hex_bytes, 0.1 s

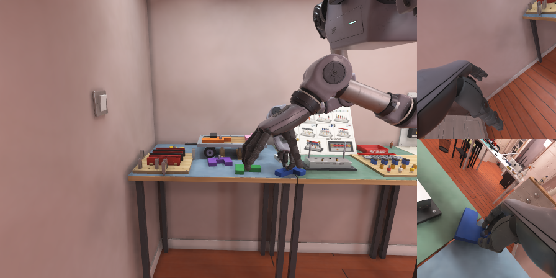R 358 393 1057, 0 100 0, 32 0 -95, 23, tips 15 28 125, 22 66 126, 5 66 125, -11 40 66, -27 38 59. L 148 193 535, 1 100 -9, 100 -2 -9, 96, tips 15 12 123, 26 -105 124, 5 -106 125, -16 -106 122, -40 -102 103. Base. Camera 415, 0 24 97, 100 0 0

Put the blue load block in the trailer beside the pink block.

800800800800800800C848018137FE7FF7E57FC8007E7800800800800800800800800800800800800800000800800800800800800800800800800800800800800800800800800
